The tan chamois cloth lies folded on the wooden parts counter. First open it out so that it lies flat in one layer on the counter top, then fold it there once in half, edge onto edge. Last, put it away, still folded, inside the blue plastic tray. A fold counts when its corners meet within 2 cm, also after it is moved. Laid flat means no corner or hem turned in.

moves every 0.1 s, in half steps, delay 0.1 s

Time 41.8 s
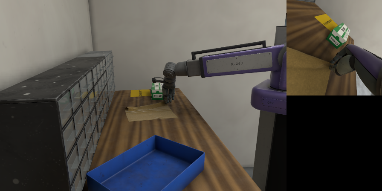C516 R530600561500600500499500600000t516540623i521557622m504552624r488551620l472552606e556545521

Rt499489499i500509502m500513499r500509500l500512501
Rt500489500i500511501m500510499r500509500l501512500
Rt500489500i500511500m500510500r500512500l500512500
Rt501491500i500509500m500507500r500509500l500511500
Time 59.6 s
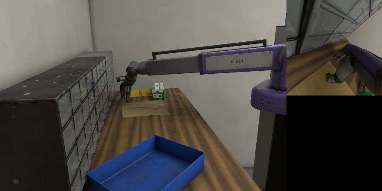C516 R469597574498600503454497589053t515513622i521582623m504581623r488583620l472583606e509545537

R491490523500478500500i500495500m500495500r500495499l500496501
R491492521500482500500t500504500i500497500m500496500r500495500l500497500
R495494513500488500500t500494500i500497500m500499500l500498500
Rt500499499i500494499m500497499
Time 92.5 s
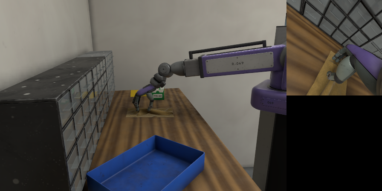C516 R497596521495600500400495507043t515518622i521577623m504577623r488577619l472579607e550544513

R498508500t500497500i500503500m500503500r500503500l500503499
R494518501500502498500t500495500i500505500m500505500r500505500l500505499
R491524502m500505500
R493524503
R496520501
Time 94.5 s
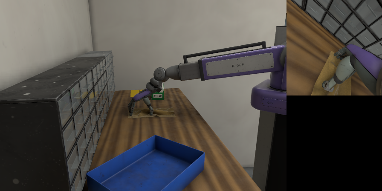C516 R493603521498600500400498502091t515490620i521596621m504596623r487597619l472595602e545548515

Rt500512502i500497501m500498500r500496500l500501500
R497498497500498500500t500505501i500501500m500501500r500501500l500503499
Rt500504501m501500500r500499500l500499500
Rt500508501i500499500m500497500r500497500l500497502
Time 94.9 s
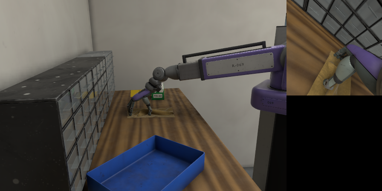C516 R492602521498600500400498500083t515497622i521594622m504596623r488595619l472597601e544548515

Rt500507501m500497500r500494500l500493503
Rt500507501
Rt500507500i500497501m500496500r500496500l500495502
Rt500505500r500496500l501496502
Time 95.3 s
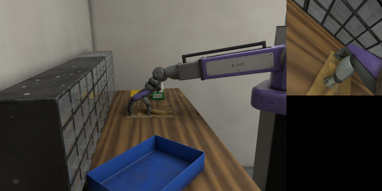C516 R492602521498600500400498499078t515501622i521593622m504594623r488592619l472593603e543548515

Rt500503500
Rr500497500l500497501
Rr500498500
Rm500499500r500498500
Rl500499500
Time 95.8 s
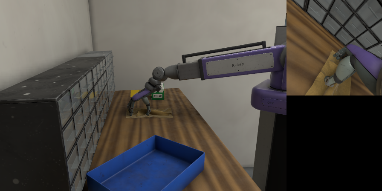C516 R492602521498600500400498499072t515504622i521591622m504590623r488587619l472587605e543548515

Ri500499500r500498500
R500498498m500499500
R500490498t500502500l500499501
R502480498i500499501m500498500r500498500l500498501
R502468500m500500499r500503500l501500500
R502464500t500497500i500503500m500504500r500509500l500507497
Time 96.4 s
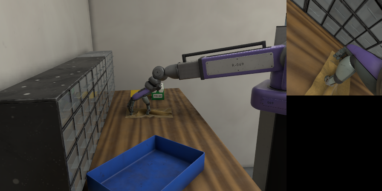C516 R492601521498600500400498499069t515505622i521590623m504589623r488584619l472585605e544547515

R500476500t500494500i500506499m500508500r500512500l501508497
Rt500493500i500507499r500510500l500508497
hold
Rm500502500l499503499
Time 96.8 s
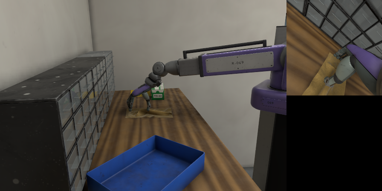C516 R492596521498600500400498499079t515501622i521594622m504595623r488595619l473592603e544543515

Rt500501499i500499500m500499500r500499500
R498496498500512502500t500505500i500496501m500496500r500495500l500498501
R495494497500526502500t500508500i500492502m500492500r500492500l500494502
R493494496500538500500t500510500i500492501m500490500r500490500l500492503
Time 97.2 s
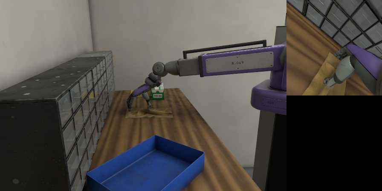C516 R492596521498600500400498501080t515500622i521595622m504595623r488595619l472595602e544543515

R491494496500540500500t500510500i500491501m500489500r500489500l500491503
R491494496502542500500t500508500i500490500m500488500r500489500
R491494496502540500500t500507500i500489500m500488500r500489500l501494502
R493496496502542500500t500505500i500489500m500488500r500489500l501493502
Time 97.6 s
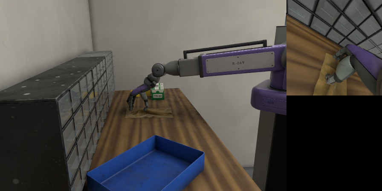C516 R491595521498600500403498524060t515510622i521585623m504584623r488584620l472586605e543542508

R491496496500542502500t500506500i500489500m500489500r500488500l500491502
R491496496500542502500t500506500i500490500m500495500r500495500l500490501
R491496496502540502500t500507500i500495500m500496500r500495500l500495501
R491498496502542500500t500508500i500497500l500495500
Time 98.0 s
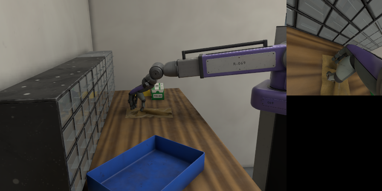C516 R488594520497600502415497552037t515518622i521570623m504569623r488569620l472575608e539542501

R491498496502542500500t500504500l500496500
R490500498500542500500t500505500i500499500
R490502498502540502500t500503499i500498500m500499500
R491504496502540502500t500501500i500499500
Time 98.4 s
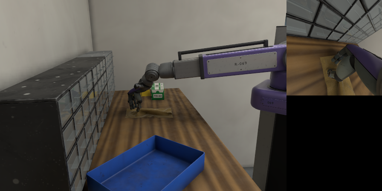C516 R487594520497600503430496571028t515524622i521568623m504568623r488567620l472570608e534542495

R491504496502540500500t500502500i500501500m499500500r500501500
R491504496500542500500i500501500m499500500r500501500
R491504496500542500500m500501500r500500499
R491504496500538500500m501500500r500499500
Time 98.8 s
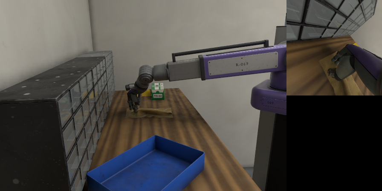C516 R485595519498600504455495589025t516527622i521567623m503567623r488568620l472569608e526543490

R490506498500534500500
R492504498500524500500t499500500
hold
R500498498500504500500
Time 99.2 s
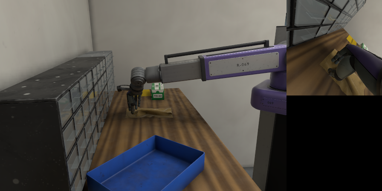C516 R483596519498600505477495597024t516528622i521567623m504567623r488567620l472569608e518544487

hold
hold
R500512498504498499500
R499524496506498499500
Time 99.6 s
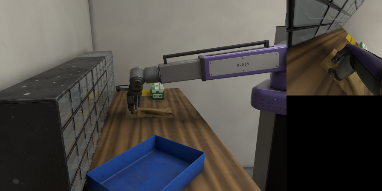C516 R483596519498600505479495598024t515528622i521567623m504567623r488567620l472569608e518544487

R497530495
R498522498
R500512502
R499504506
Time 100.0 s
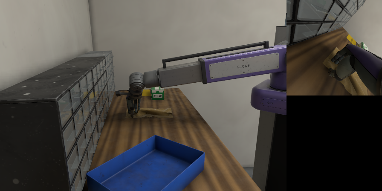C516 R482601518499600508478492597024t515528622i521567623m504567623r488567620l472569608e517549486

R498498510
R497498512
R499498512
R500498510
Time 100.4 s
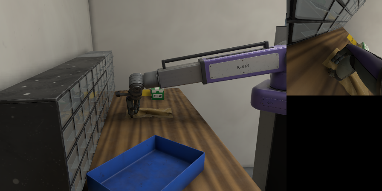C516 R482602520499600508478492597024t515528622i521567623m504567623r488567620l472569608e517550487

R501498506
hold
hold
R500498500
hold
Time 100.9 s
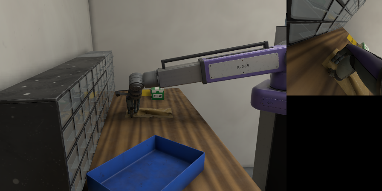C516 R481602521499600507478492597024t515528622i521567623m504567623r488567620l472569608e517550488

R500500500496500499500t500504500i500496500m500496500r500496500l500496500
R502502500490500498500t500506500i500495500m500495500r500495500l500494500
R502500502488500497500i500494500m500495500r500495500
Rt500505500i500494499m500495500r500495500l500495500
Rt500505500m500495500r500495500l500496500
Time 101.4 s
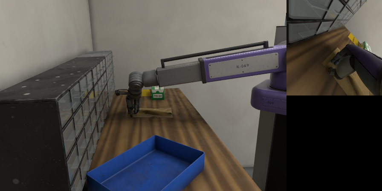C516 R481602522500600504478496597017t515532622i521564623m504563623r488563620l472565608e516549490

Ri500495499m500495500r500495500l500496500
Rt500505500i500495499m500495500r500494500l500496500
R500500500502500500500t500505500m500495500r500494500l500496500
Rt500505500i500496499m500494500r500494500l500495499
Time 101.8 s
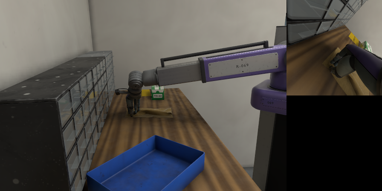C516 R481602522500600502478498597005t515537622i521557622m504557623r488557620l472559608e516548491

Rt500506499i500496499m500494499r500494500l500495499
Rt500507499i500496499m500493499r500495500
Rt500506499i500496499m500493499l501500500
R502500500502500500500t500503499i500496499
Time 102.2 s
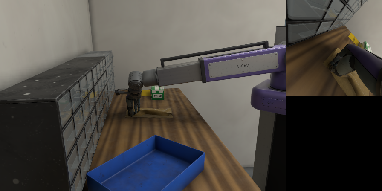C516 R481602522500600502478498597000t515539623i521553621m504554624r488549620l472554607e516549490

Rm500497498
hold
R500500498t500508497i500499499m500496498l500497500
Rt500513496i500497499m500495499l499495499
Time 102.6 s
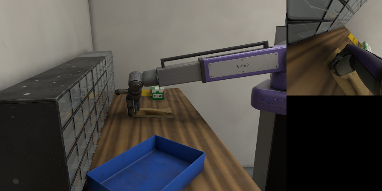C516 R481602522500600503478497597000t515538623i521552620m504551623r488548620l473555607e516549490

Rm500495499
hold
hold
Rt500512495i499495498
Rm501495498
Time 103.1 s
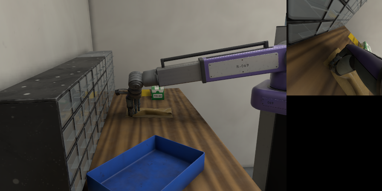C516 R481602522500600503478497597000t516540624i522554621m503550624r488548620l472550606e516549490

hold
hold
hold
R503488503500502502500
R505474503500506502500
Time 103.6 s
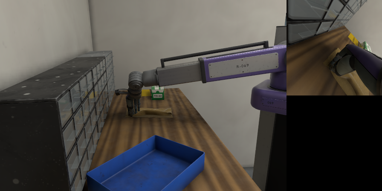C516 R481602522500600503478497597000t515540623i521554621m504549624r488548620l472550606e516549490

R505462507502508500500
R502460509502508500500
R499460512502508500500
R497462514502508500500
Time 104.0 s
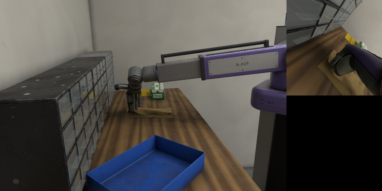C516 R482596523499600504482496598000t515540623i521554621m504550624r488548620l472550606e516544491

R495464513502508500500
R495470513
R498480508
hold
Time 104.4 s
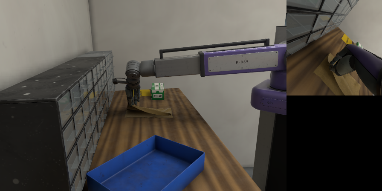C516 R481590526499600505487495599000t515540623i521554621m504550624r488548620l472550606e514539492

hold
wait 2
R497506493502502500500
R493514486502504500500
R490520479500506500500
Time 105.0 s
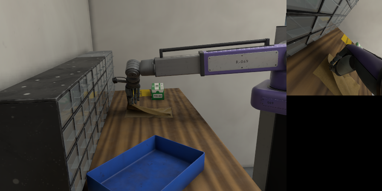C516 R481589526499600505487495599000t515540623i521554621m504550624r488548620l472550606e513538492

R488522479500506500500
R490524479500506500500
R494528482500506500500
R497528485500508500500
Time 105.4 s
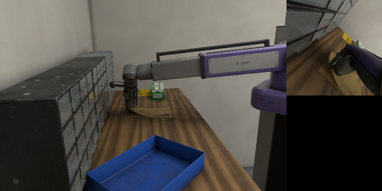C516 R478593522499600506491494599000t515540623i521554621m504550624r488548620l472550606e510542489

R499528487500506500500
R498526489500504500500
R499522494
R501512496
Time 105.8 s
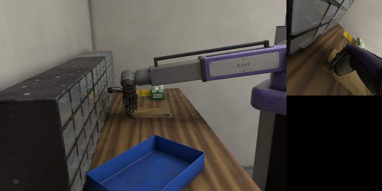C516 R478599520500600506495494600000t515540623i521554621m504550624r488548620l472550606e508547486

hold
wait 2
Rt500509496i500497499m500498498r500502500l500502501
Rt500497498i500507501m500508499r499511501l498511502
Rt500485499i500517502m500520499r499522501l499522502
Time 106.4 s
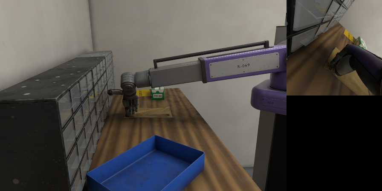C516 R478601519500600505495495600000t515540623i521554621m504550624r488548620l472550606e508549486

Rt499480499i500517502m500524499r499523500l500521501
Ri500515501r501514499
Rr501507499l501508499
Rr501505499l501505499
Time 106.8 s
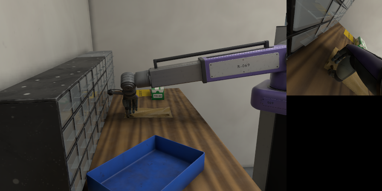C516 R478601519500600505495495600033t515524622i521571623m504572623r487571620l471572608e508549486

hold
hold
hold
hold
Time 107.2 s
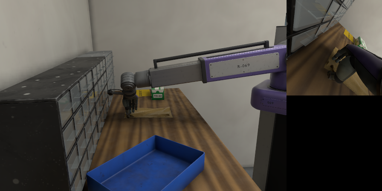C516 R478601519500600505495495600040t514520621i521575623m504575623r488576619l472577607e508549486

R500500498
R501498496
hold
R501494494
R501490494
R501484494
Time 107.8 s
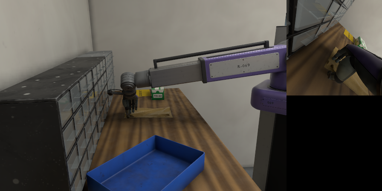C516 R478601519500600505495495600040t514520621i521575623m504575623r488576619l472577607e508549485

R503478497
R502472498
R502464498
R510462502
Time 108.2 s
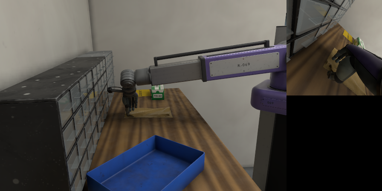C516 R478597518500600505495495600040t514520621i521575623m504575623r488576619l472577607e508545485

R523464505
R544474514498500500500
R561484522
R569492530
